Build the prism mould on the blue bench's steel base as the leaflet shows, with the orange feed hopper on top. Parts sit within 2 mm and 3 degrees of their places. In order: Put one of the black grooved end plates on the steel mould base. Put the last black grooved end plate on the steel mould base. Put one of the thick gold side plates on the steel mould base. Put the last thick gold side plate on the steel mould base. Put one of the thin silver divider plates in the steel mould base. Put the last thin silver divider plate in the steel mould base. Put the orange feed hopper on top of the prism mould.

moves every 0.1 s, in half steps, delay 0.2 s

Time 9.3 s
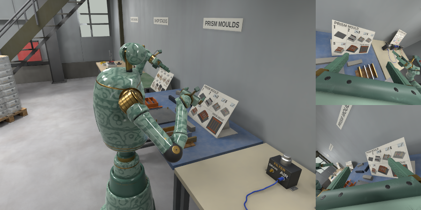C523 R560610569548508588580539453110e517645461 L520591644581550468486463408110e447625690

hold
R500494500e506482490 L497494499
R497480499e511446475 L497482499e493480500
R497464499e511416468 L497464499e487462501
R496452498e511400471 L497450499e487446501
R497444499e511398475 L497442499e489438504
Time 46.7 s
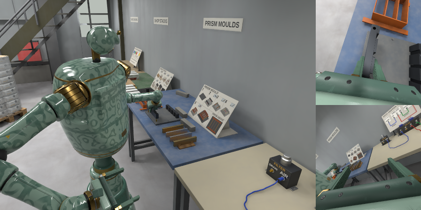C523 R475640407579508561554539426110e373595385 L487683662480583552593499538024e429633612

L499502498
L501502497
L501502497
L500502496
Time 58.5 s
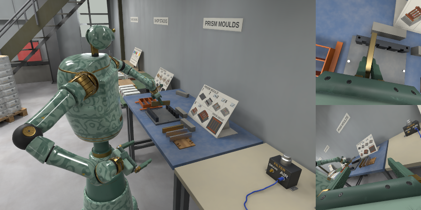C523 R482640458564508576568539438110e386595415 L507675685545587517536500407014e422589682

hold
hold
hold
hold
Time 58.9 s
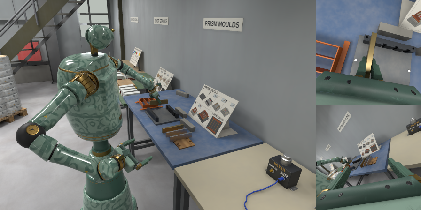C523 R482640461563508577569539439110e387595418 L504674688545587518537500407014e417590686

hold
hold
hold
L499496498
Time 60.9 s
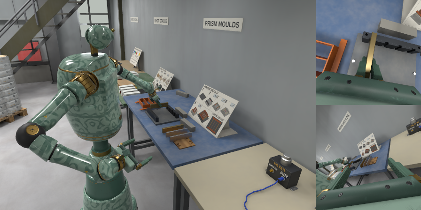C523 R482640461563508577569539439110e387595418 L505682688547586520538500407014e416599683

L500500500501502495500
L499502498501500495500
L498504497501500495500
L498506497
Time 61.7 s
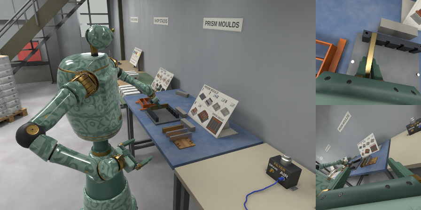C523 R482640461563508577569539439110e387595418 L505685688552583521537500407014e414604681

L500508496
L500506496
L500506496
L500506496
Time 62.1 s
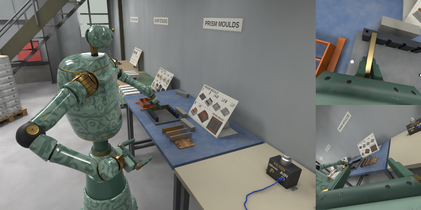C523 R482640461563508577569539439110e387595418 L505688688552583521537500407014e414606680

L500508496
L500508496
L500508496
L500506496
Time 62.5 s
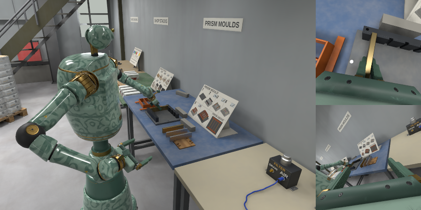C523 R482640461563508577569539439110e387595418 L505690688552583521537501407014e414608679

L500506496
L498506497
L498508497499500498500
hold
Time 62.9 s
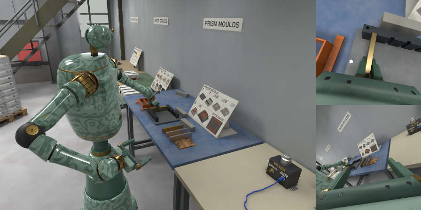C523 R482640461563508577569539439110e387595418 L505691688551583521537501407014e415609679

hold
L500502496499500498518
hold
L499500498
L497496499
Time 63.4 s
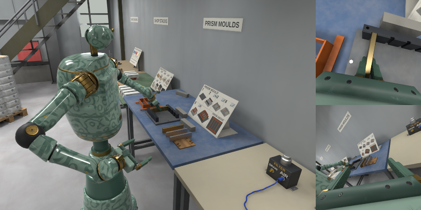C523 R482640461563508577569539439110e387595418 L505691687552583521537501407022e414609679

L495484499
L489470497e488476512
L479448496e482454520
L474432487e479438524
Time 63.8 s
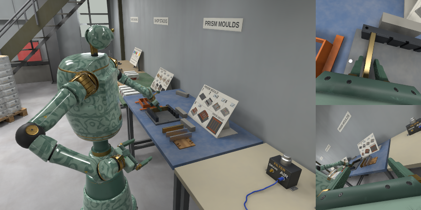C523 R482640461563508577569539439110e387595418 L505689687552583521537500407032e413607680

L486436457e486458515
L502452427499500503504e497496502
L516476408
L524492398
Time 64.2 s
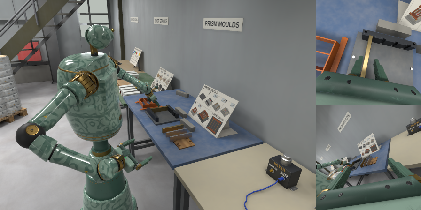C523 R482640461563508577569539439110e387595418 L501678683553582521537500407032e410598683

L529498395e527578463
L530498392
L529498391
L528498393499500498503
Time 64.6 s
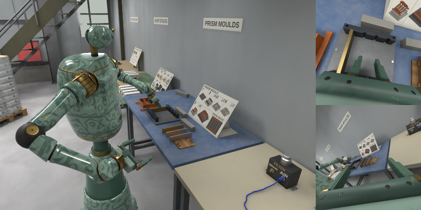C523 R482640461563508577569539439110e387595418 L506675659551583521538500407036e415614676

L530498392e542582429
L530498392e544578421
L529498391498500501500e547568415
L528498393498500501503e549556413
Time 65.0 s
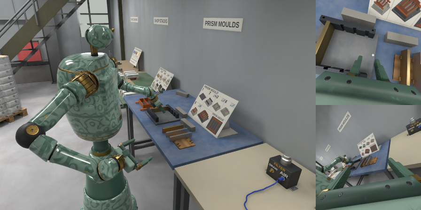C523 R482640461563508577569539439110e387595418 L513675637552583521538500408036e424631661

L529500395500500500503e548548412
L530502397500500500497
L528506409
L527510424
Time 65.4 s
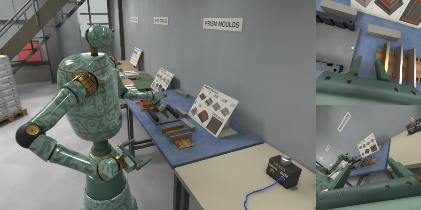C523 R482640461563508577569539439110e387595418 L518675617551583521538500408039e432639647

L523516452
L516520477
L508514493
hold
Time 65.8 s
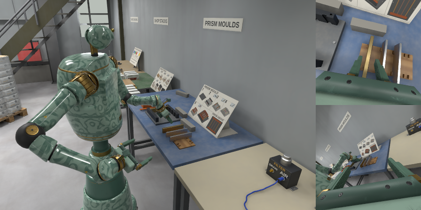C523 R482640461563508577569539439110e387595418 L524678601551583522539500408036e441643633

hold
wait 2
L499500503
hold
hold
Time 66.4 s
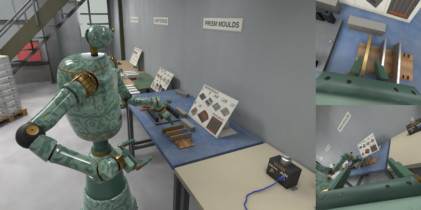C523 R482640461563508577569539439110e387595418 L525679600551583521538500408036e441643633

hold
L503508505
L508520509
L514534513
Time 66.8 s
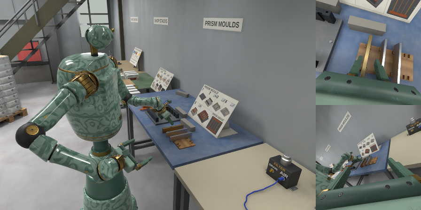C523 R482640461563508577569539439110e387595418 L525679600551583521538500408036e441643633

L517542513502500499500
L518546511
L517544509500500500490
L515532505
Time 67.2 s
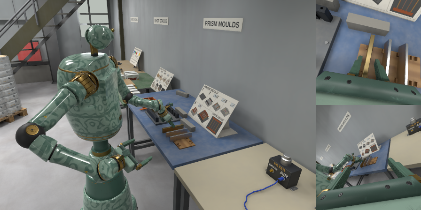C523 R482640461563508577569539439110e387595418 L528687603551583522538501408036e442642635

L509522504
hold
L501502502
L500500500
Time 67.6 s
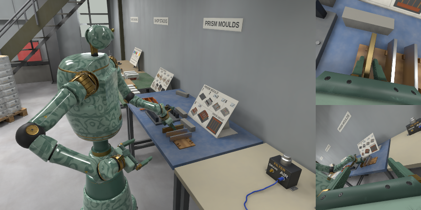C523 R482640461563508577569539439110e387595418 L531693604551583522539501408026e444642634

L500500500499500498474
hold
L500500500500500500500
hold
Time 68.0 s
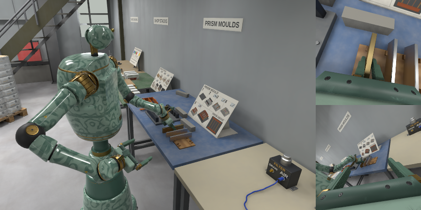C523 R482640461563508577569539439110e387595418 L531693604552583521538500408014e444642635

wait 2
L500488500
L500474500
L500452500
L499438503
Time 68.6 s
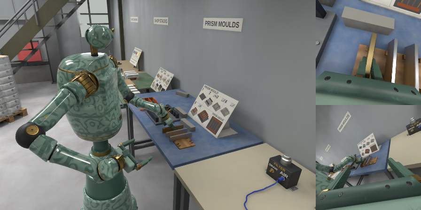C523 R482640461563508577569539439110e387595418 L531693604551583521538500408014e444642635

L495420515
L491414533500500500500
L484440565499500503500
L480472593499500503500e468480565
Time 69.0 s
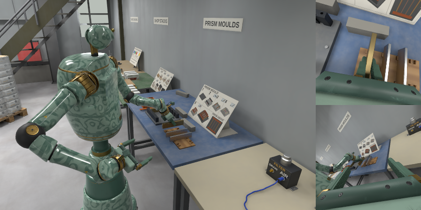C523 R482640461563508577569539439110e387595418 L530679606551583521538500408014e444641638

L476492606499500503500
L475496607499500503500
L475496607499500505500
L474496603499500505500
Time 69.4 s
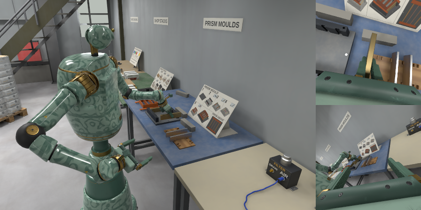C523 R482640461563508577569539439110e387595418 L526675622549585520538500408014e438637649

L478498594
L480502577499500503500e470466543
L486506555e479478524
L490508531
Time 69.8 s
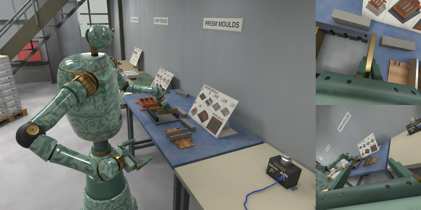C523 R482640461563508577569539439110e387595418 L521675646546587519538500407014e429625666

L496504514
hold
hold
hold
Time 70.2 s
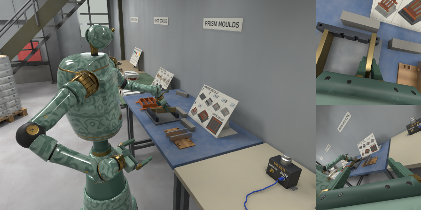C523 R482640461563508577569539439110e387595418 L520677652546587518538500407014e427624668

hold
hold
L498494497
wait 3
L497498499
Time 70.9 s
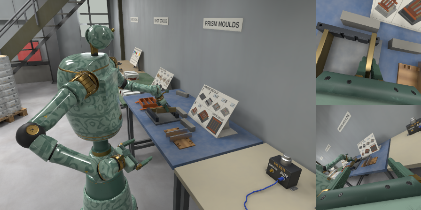C523 R482640461563508577569539439110e387595418 L520677651546587518538500407014e427624667

L496500500
L495502503
L495502503
L497504502
L497506499
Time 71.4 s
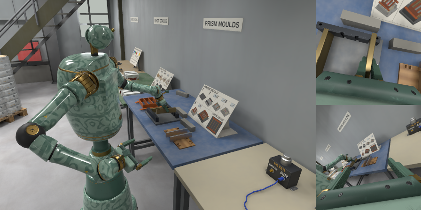C523 R482640461563508577569539439110e387595418 L519678652546587518538500407014e427624668

L500506500
L500506500
L503504501502500499500
L503502501502500496500
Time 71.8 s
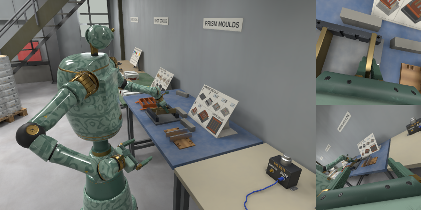C523 R482640461563508577569539439110e387595418 L519680652546587518538500407014e427624667

L503500501501500495500
L500500500501500495500
L498498501501500495500
L498500501501500495500
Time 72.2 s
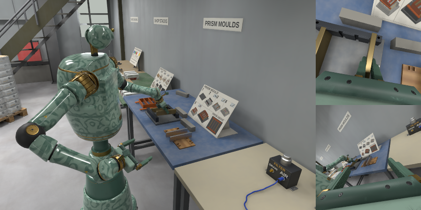C523 R482640461563508577569539439110e387595418 L520682652548586519538500407014e426625666

L497502499502500496500
L497504499502500496500
L496506498
L496506498
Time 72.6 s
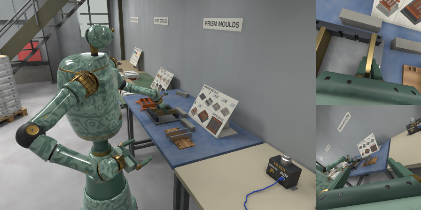C523 R482640461563508577569539439110e387595418 L520683652550584521538500407014e425626666

L497506499
L497508499
L497508499
L499506498
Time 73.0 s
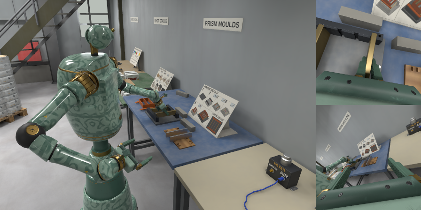C523 R482640461563508577569539439110e387595418 L519686652551583521538500407014e424627665

L499506498
L497506499
L497506499
L497506499
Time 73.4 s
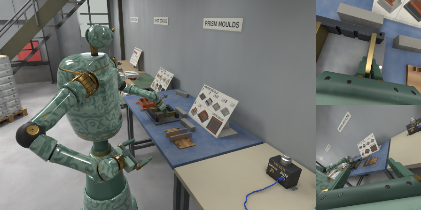C523 R482640461563508577569539439110e387595418 L520688652551583521537500407014e424628664

L497506499
L497506499
L497506499
L497506499
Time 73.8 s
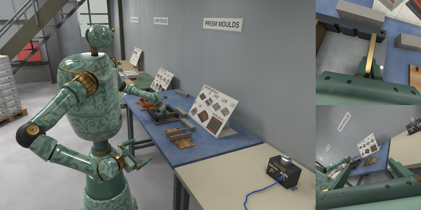C523 R482640461563508577569539439110e387595418 L519691652551583521538500407014e425628664

L497508499500500500500
hold
hold
L497502499498500501518
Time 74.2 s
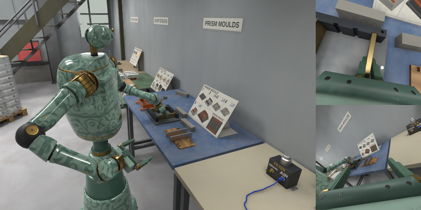C523 R482640461563508577569539439110e387595418 L520691652552583521537500407014e425629663

hold
L500498500
L499496498
L495484499
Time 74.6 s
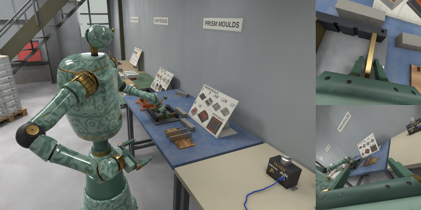C523 R482640461563508577569539439110e387595418 L519691652551583521537500407032e425629663

L488468495
L480444493e482486517
L478430485
L488438456
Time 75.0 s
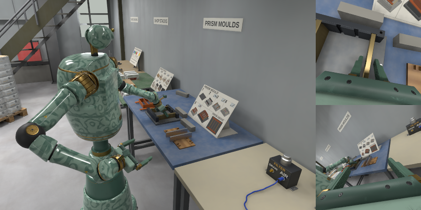C523 R482640461563508577569539439110e387595418 L517685651552583521537500407032e422626666

L501456423
L516476400
L525490393e544560421
L530498388
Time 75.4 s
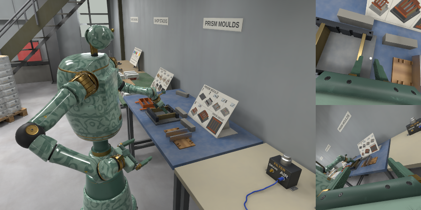C523 R482640461563508577569539439110e387595418 L516675640552583521538500407032e423628665

L530500388502500499504
L529498391
L528498389499500498497
L526498390
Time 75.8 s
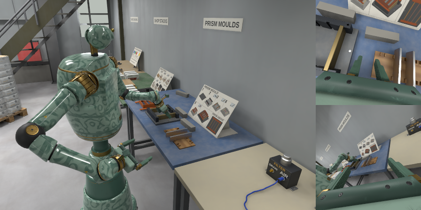C523 R482640461563508577569539439110e387595418 L523675614552583522538501407036e436641643

L526498390
L528498389
L530502392
L528506405
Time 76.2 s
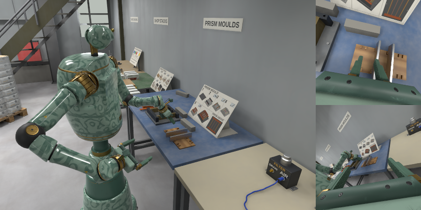C523 R482640461563508577569539439110e387595418 L528675593552583521538500408033e443644628

L525510420
L521516448499498498500
L518518476
L509514492
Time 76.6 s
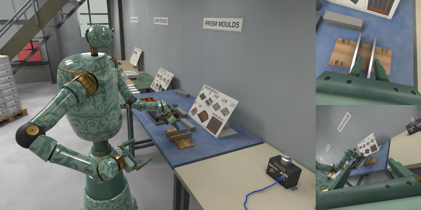C523 R482640461563508577569539439110e387595418 L535677573552583522539500408033e453642610

hold
hold
hold
hold
